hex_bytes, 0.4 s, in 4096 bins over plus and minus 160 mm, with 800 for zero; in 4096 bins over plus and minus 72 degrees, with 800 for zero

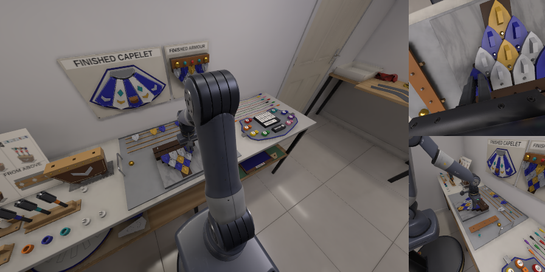R -81 601 482, 0 100 0, -89 0 -46, 8. Base. Camera 675, 0 72 70, 100 0 0

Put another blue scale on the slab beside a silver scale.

7FC804826800800800CF3800800800
